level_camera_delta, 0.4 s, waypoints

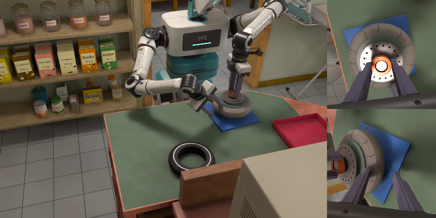R 245 887 1133, 54 76 36, -63 65 -43, 51. L 330 832 1193, 0 100 0, 28 0 -96, 42. Base. Camera 965, 1 62 79, 100 -1 0

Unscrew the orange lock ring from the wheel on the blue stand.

R500502500500500501499 L500505499500551501515
